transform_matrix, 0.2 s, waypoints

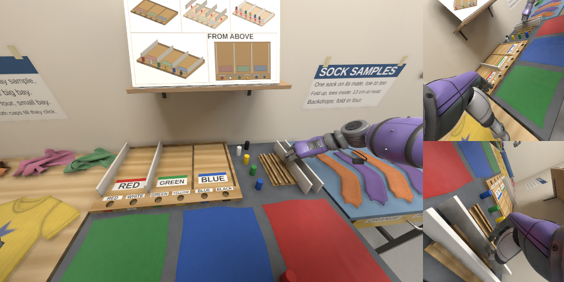R 407 -567 71, 46 -19 -87, 40 92 0, 19, tips 15 30 124, 24 64 125, 6 64 125, -10 41 66. L 400 300 202, 0 0 -100, -64 77 0, 96, tips 15 12 123, 21 -106 124, 4 -106 125, -13 -107 122. Base. Head -28 36. Camera 174 -41 493, 71 -38 -59, -47 -88 0
right matrix: -0.795 0.395 0.460 0.407 0.344 0.919 -0.194 -0.567 -0.499 0.004 -0.866 0.071; gripper: 0.019; thumb: 0.015 0.030 0.124; index: 0.024 0.064 0.125; middle: 0.006 0.064 0.125; ring: -0.010 0.041 0.066
left matrix: -0.768 -0.641 0.002 0.400 -0.641 0.768 -0.001 0.300 -0.001 -0.002 -1.000 0.202; gripper: 0.096; thumb: 0.015 0.012 0.123; index: 0.021 -0.106 0.124; middle: 0.004 -0.106 0.125; ring: -0.013 -0.107 0.122
base: 0.000 0.000 0.000
head: -0.487 0.630

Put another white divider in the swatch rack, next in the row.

right matrix: -0.795 0.396 0.460 0.408 0.344 0.918 -0.195 -0.567 -0.500 0.004 -0.866 0.060
left matrix: -0.762 -0.648 0.000 0.400 -0.648 0.762 -0.002 0.300 0.002 -0.002 -1.000 0.202
head: -0.479 0.618
